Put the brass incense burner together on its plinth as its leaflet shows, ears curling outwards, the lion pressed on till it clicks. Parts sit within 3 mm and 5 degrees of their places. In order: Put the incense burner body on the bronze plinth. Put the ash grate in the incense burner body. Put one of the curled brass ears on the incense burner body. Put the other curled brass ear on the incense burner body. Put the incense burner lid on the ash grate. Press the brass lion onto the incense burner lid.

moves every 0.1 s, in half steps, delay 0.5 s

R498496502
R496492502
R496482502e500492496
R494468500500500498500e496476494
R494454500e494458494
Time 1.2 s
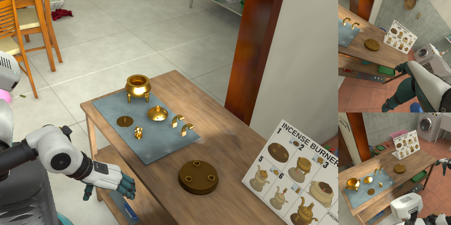C539 R467689400500600500596500528096t515488623i521606624m504606625r487607622l472604602e368661371

R494446500e494444500
R496438502e494430508
R498436502e494424512
R498440504e496430510
R498446502e496440504
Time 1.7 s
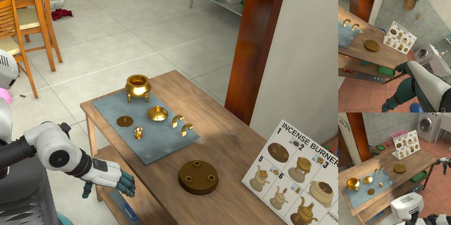C539 R466685400500600500596499528096t515488623i521606624m504606625r487607622l472604602e368658371

R498452502e498448498
R498452502e498448498
R498450502e498446500
R498450502e498446502
R500450504e500446504
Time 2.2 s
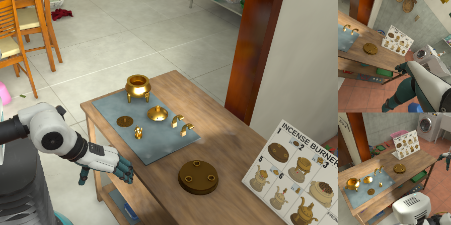C539 R465671400500600500596499528096t515488623i521606624m504606625r487607622l472604602e365640374

R500452504e500448502
R500454502e500450500
R500452502e500448502
R500452502e502448502
R500452504e502450502
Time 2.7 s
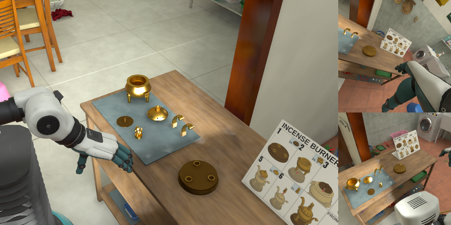C539 R465660400500600500596500528096t515488623i521606624m504606625r487607622l472604602e364626376

R500454504e502450502
R500454502e502450502
R500456502e502452500
R500462502500500500500e504458494
R500474504e504468490
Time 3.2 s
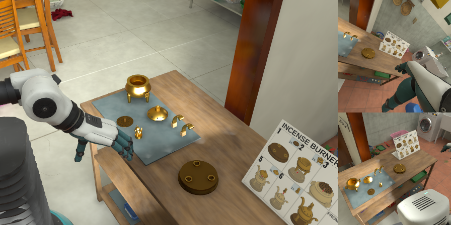C539 R466649400500600500596500528096t515488623i521606624m504606625r487607622l472604602e364611378

R500486504
hold
R500498502
hold
hold
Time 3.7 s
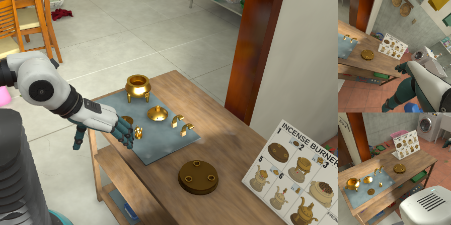C539 R466639400500600500596500528096t515488623i521606624m504606625r487607622l472604602e364599379

hold
hold
Ri501500500r500495501
Rm501500500r500472499l501485506
Ri502500500m502500500r501440477l505454502
Rr502442452l507437477
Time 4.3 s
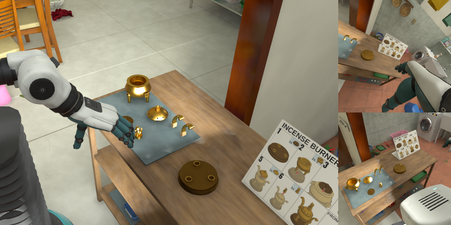C539 R466639400500600500596500528096t515488623i521606624m504606625r487607622l472604602e364597379

Rr505467448l506453454
Rr502492471l504483460
Rr500500489l500499479
Rl501500496
Rr500500497l501500496 B500500501
Rr500500498l501500498 B500502508
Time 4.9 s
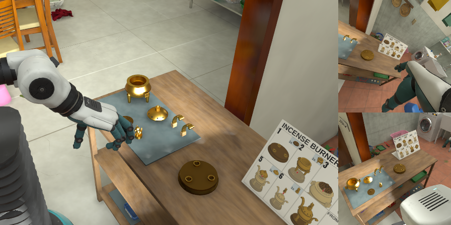C539 R466639400500600500596500528096t515488623i523605624m506606625r488547599l474557603e364597379

B501505518
Rl500500499 B502508528
B502510538
B502513547
B502515556
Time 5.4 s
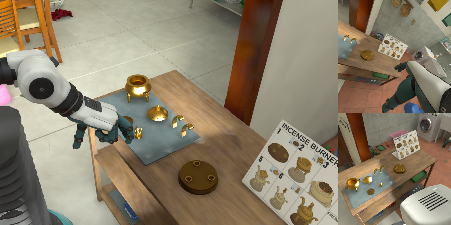C539 R466639400500600500596500528096t515488623i523606624m506606625r490540567l479538562e364597379

B502517563
B503519569
B503520575
B503521578
B503522581
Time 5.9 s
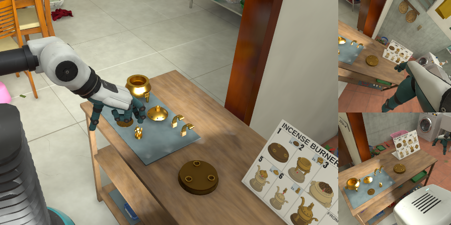C539 R473639420500600500592500538096t515488623i523606624m506606625r490540566l479539560e374596388

B503522582
B502522580
R498496500500500500500 B502522579
B503521576
B503519571
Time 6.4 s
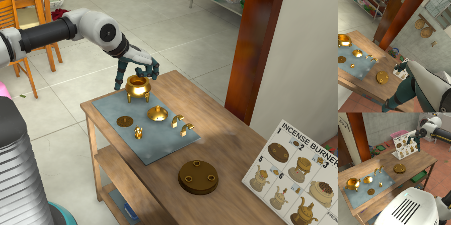C539 R480639463500600500581500559096t515488623i523606624m506606625r490540566l479539560e393596411

B503517565
R498496498 B502515558
B502514550
B502511541
B501509532
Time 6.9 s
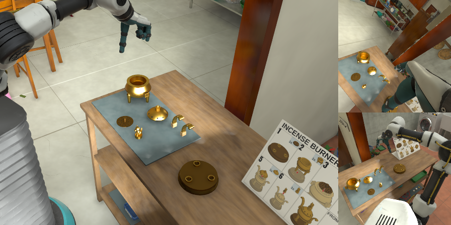C539 R473639523500600500558500581096t515488623i523606624m506606625r490540566l479539560e406596443

B501506521
B501503510
hold
hold
hold
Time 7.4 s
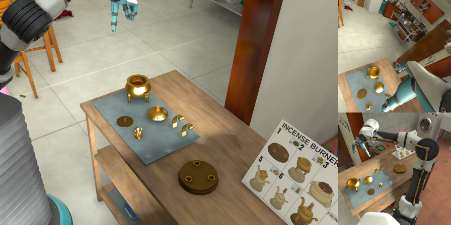C539 R459639559500600500540500592096t515488623i523606624m506606625r490540566l479539560e410596467

hold
hold
hold
hold
R498498500
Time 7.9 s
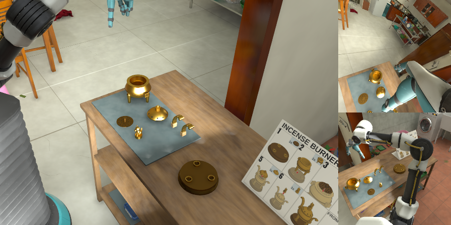C539 R456639565500600500536500593096t515488623i523606624m506606625r490540566l479539560e410597471

hold
hold
R512508496500502498500t500502501i500497501m500498500
R530522491500504496500t500512501i500492501m500488500
R548536489500506494500t500511501
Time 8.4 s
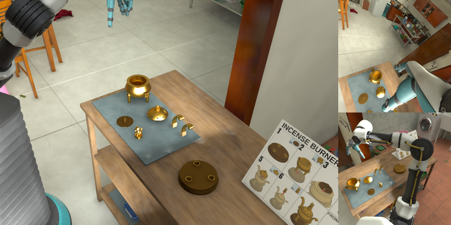C539 R455639565500600500536500593096t515488623i523606624m506606625r490540566l479539560e410596471

R558546489502508492500t500506500i501495500m500495500
R562550495506508490500t500503500i501496500m500497500
R562552499508508488500t500505501i500498501m500497500
R558550505510508488500t500511501i500496501m500494500r500501498l500501498
R554550511514510488500t500503500i500499500m500499500r500501500l500501500
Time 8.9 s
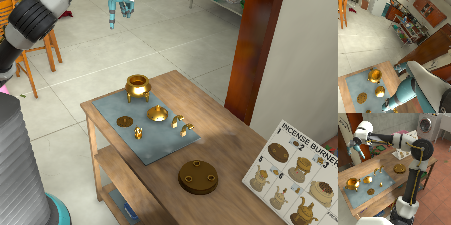C539 R458641564501600500538499593096t515492624i523602625m506603625r490540566l479539560e413599470

R548546517516510488500t500506500i500496500m500498500r500500499l500500499
R544544521516512488500t500494499i500500499m500502500r500500501l500500501
R541542525518514490500
R537542527520514490500r500500501
R533540531520514492500
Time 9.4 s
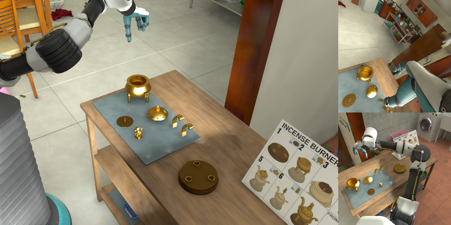C539 R473654563508600505543492590075t515503625i524595626m506593625r490540565l479539559e428621465

R529540535522516492500e511606532
R525536533522518492500e503600534
R519538536522520494500
R517536536522522494500
R511538538522522496500
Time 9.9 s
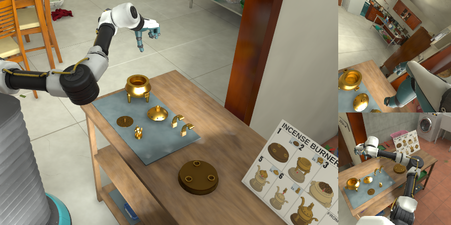C539 R485665568518597518551475583077t515501624i524593625m506593625r490541566l478539559e438650467

R505538538520524498500
R501540536520526498500
R495540538518528500500
R491542538518528500500
R483542538516530502500
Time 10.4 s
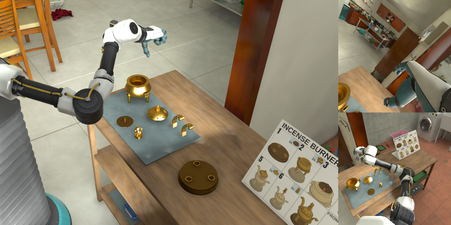C539 R492675577527591531561459568078t515501624i524593625m506593625r490540566l478539559e439679478

R477544539514530502500
R471544539512532504500
R463546539510532504500
R455546539508534502500
R449546537504534502500
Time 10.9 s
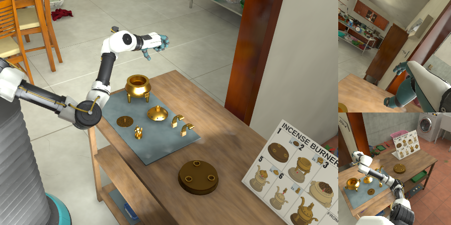C539 R493685586535585539573449546078t515501624i524593625m506593625r490540566l478539559e430703496

R439546539502534502500
R433544539498534500500
R427546538494536496500
R423544536492536492500
R421544532488534488500
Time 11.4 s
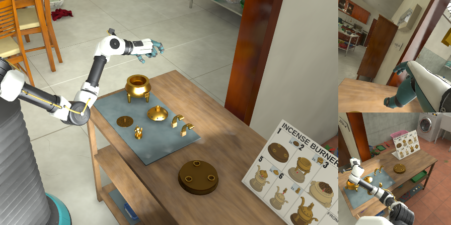C539 R486697596543582537583448520078t515501624i524593625m506593625r490540566l478539559e412718517

R425542530486530482500
R430546524481528476500
R438554517479526470500
R454554509479520466500
R470552501479514468500
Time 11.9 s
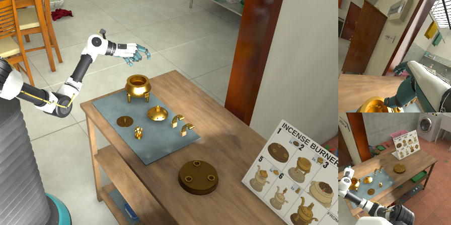C539 R470709605552582522585447496078t515501624i524593625m506593625r490540566l478539559e389723536

R486544494483506474500
R494532494490502482500
R498516494
hold
hold
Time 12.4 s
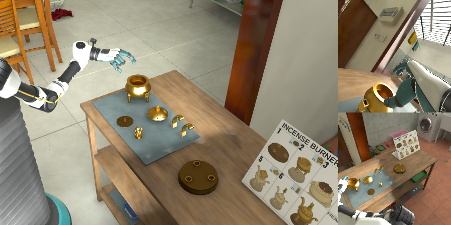C539 R455721609570571496570430487078t515501624i524593625m506593625r490540566l478539559e374723542

hold
hold
hold
R498492498
R496492496
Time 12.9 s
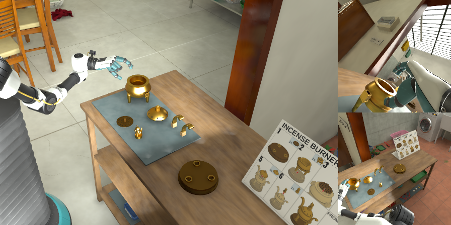C539 R454728608579560489560420491078t515501624i524593625m506593625r490540566l478539559e374725541

R496494496500502498500
hold
R498496500
hold
R500502498
R504516492
R508532490498500502500
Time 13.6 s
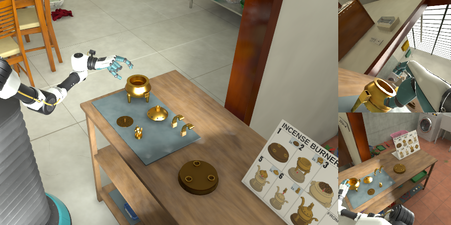C539 R454727608579560488560420491078t515501624i524593625m506593625r490540566l478539559e374725540

R510542488
R510546492
R508546494
R508542498
R508536498
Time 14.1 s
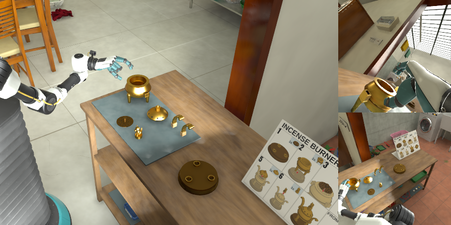C539 R455729608579560488559420491078t515501624i524593625m506593625r490540566l478539559e374725540

R506528498
R502514498
hold
hold
R496496498
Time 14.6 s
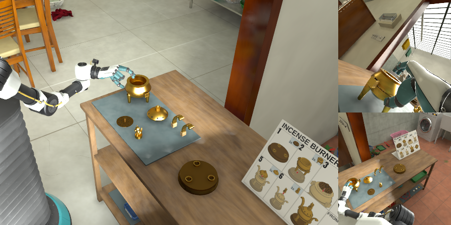C539 R457740606579560487560420491078t515501624i524593625m506593625r490540566l478539559e376725539

hold
Rt500507500i500494500m500495500
hold
Rt500507500i500494500m500495500
Rt500506500i500495500m501495500
Rt500505500i500494500m501495500
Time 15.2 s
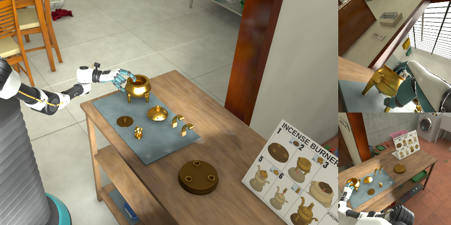C539 R458744606579560487560420491078t515501624i524593625m506593625r490540566l478539559e377725540

Rt500505500i500495500m500495500
Rt500504500i500495500m500495500
Rt500504500i500495500m500495500
Rt500504500i500495500m500495500
Rt500504500i500495500m500495500
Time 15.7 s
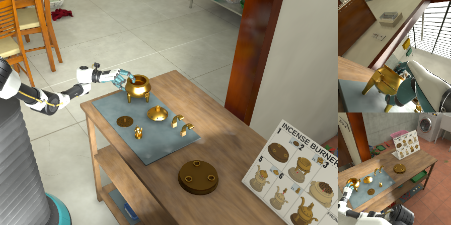C539 R458744606579560487560420491061t515509624i524585625m506586625r490540566l478539559e377725540

Rt500504500i500495500m500495500
Rt500499500i500495500m500495500
Ri500501500m500495500
Ri500501500m500495500
Rm500495500
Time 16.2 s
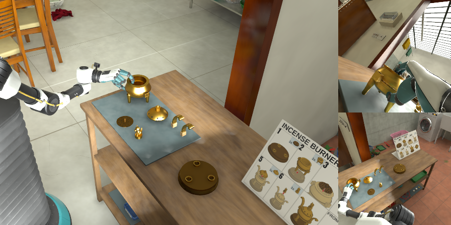C539 R458744606579561487560420491047t515515624i524577625m506579625r490540566l478539559e377725540

Rm500495500
Rm500495500
Rm500495500
Rt500501500m500499500
Rt500512499i499494499m500495498r500500499l501500499
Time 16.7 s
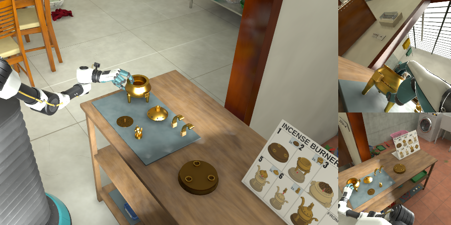C539 R458744606579561487560420491043t515515624i524575625m506571625r490540566l478539559e377725540

Rt501522496i499489498m499491496r500500497l501500497
Rt501519497i499492499
R498492500t501521495i499492498m499491496r500500497
R498480498t502525494i499490498m500489496r500500497l500500498
R500466494l500500498
R506450486502502496500t503530492i500490498m500489495r500500497l500501498
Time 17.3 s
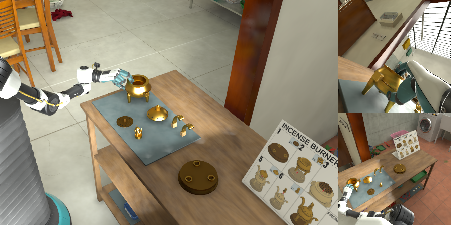C539 R458744606579561487560420491037t515517624i523573625m507565625r490540565l479539559e377725540

R517432472502504494500t503535489m499489494r500500497l501501498
R529420453502506492500t504540488i499491498m499488494l500501498
R539408435r500501498l500501498
R544414423502504494500l500501498
R546426415502504494500t505539487m498488494r499501498
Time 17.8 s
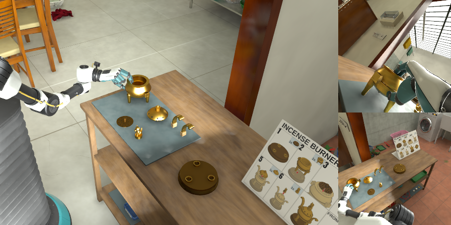C539 R459743605577562487562422492034t515516624i523568624m507562625r490540561l479540555e377725539

R546446407500504494500
R542460399500504494500
R536472393r500502499l500500499
R530480393
R528486395500502496500
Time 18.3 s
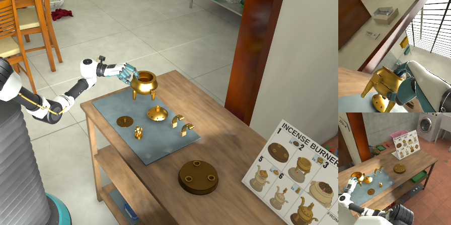C539 R468727592577562486561422488034t514516624i523568624m507562624r491541557l479541552e381729531

R524488405
R516488426
R507488452498502494500
hold
R494488494
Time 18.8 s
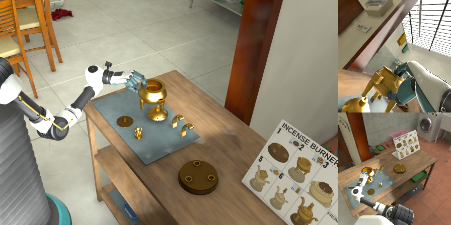C539 R478722569577562485561422487033t514517624i522568624m506562625r490543556l478542551e391733510

hold
hold
R496488498498500492500
hold
R496488500498500492500 B499499498
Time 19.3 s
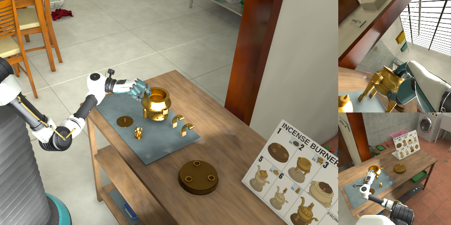C539 R483722554576563484561422486033t515517624i522568624m506562624r490543556l478542551e398732494

R494488500 B496493492
B492485484
R498488492500500494500t503537488 B487477475
B483471468
B481468464
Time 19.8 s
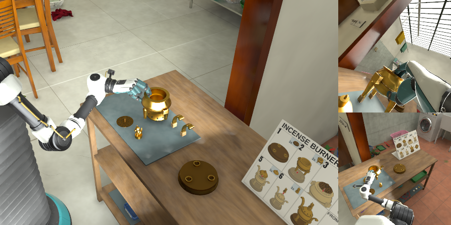C539 R483722554577562484560421487033t515517624i522568624m506562625r490543556l478542551e398732494

B482468465
B484472469
B487478476
B492487485
hold
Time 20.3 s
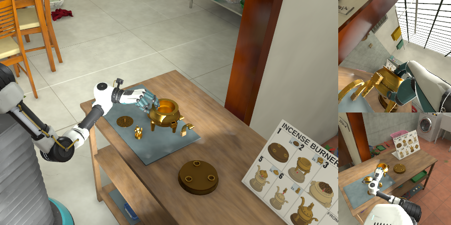C539 R494723530576561477559421482033t515517624i522568624m506562625r490543556l478542551e404732479

R492488506498500494500
hold
hold
hold
hold
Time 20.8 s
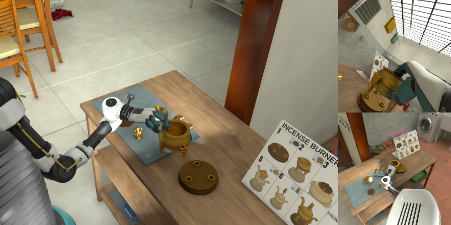C539 R504722503573561471557421476033t514517624i522568624m506562624r490543556l478542551e410732459

hold
hold
hold
hold
hold
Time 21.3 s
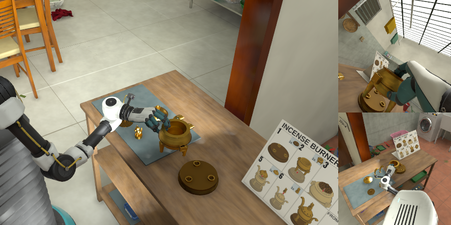C539 R504723504573561471557421476033t514517624i522568624m506562625r490543556l478542551e410732459

R506496488498498496500
R519504474498494494500
R539512457498490494500
R553516447498484494500
R561516439498480494500t504538488i500491498m500489495
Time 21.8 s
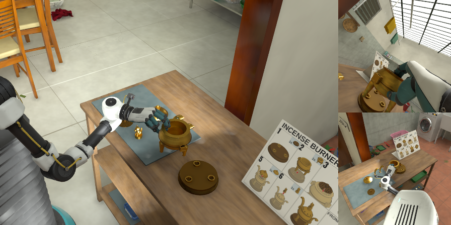C539 R503722504574561471556421476033t514517624i522568624m506562625r490543556l478542551e410732459

R563514435496480494500
R561508437496482494500
R553504443496484494500
R537504455496488496500
R521502470498492496500
